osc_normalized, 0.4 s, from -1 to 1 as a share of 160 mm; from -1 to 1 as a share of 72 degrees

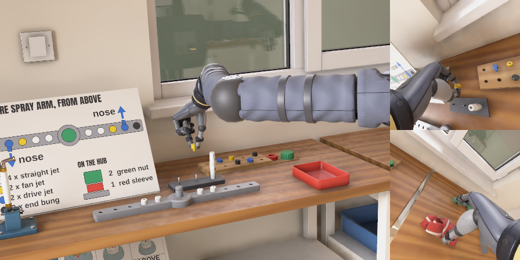R 559 -155 1051, 0 0 -100, 100 0 0, 96, tips 15 -12 123, 21 106 124, 4 106 125, -13 107 122, -28 104 102. L 648 526 908, 0 0 -100, -82 -57 0, 3, tips 15 -34 124, 16 -59 126, 6 -44 66, -10 -41 58, -21 -40 52. Base. Camera -806 761 1314, 96 -16 -24, -18 -98 -6

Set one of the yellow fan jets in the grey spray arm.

[0.000, 0.000, 0.000, 0.000, 0.000, 0.000, -1.00, 0.000, 0.000, 0.000, 0.000, 0.000, 0.000, 0.000, 0.000, 0.000, 0.000, 0.000, 0.000, 0.000, 0.000, 0.000, -0.356, 0.454, 0.054, 0.000, -0.004, 0.179, 1.00, 0.000, 0.000, 0.000, 0.000, 0.000, 0.000, 0.000, -0.004, -0.016, 0.000, -0.002, -0.007, -0.002, -0.006, -0.006, 0.000, 0.000, 0.000]
